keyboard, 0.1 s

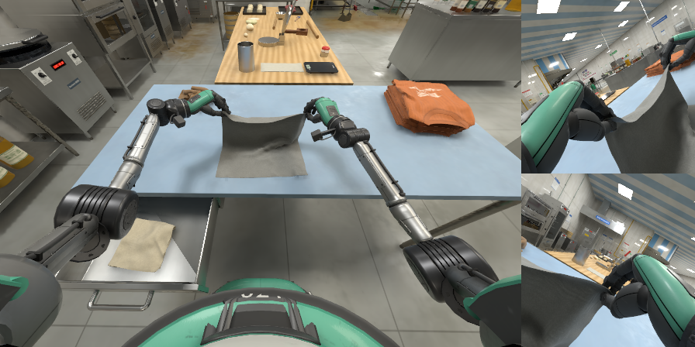R 177 384 572, -30 68 67, -12 -72 69, 0, tips 16 44 122, 21 57 125, 4 55 124, -13 53 122, -28 55 109. L -128 376 573, 63 72 30, -51 67 -53, 0, tips 14 -41 125, 20 -52 126, 3 -49 127, -13 -47 122, -27 -49 109. Base. Head 0 48. Camera 1334, 0 79 61, 100 0 0

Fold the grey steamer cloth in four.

R> s2 L> s2
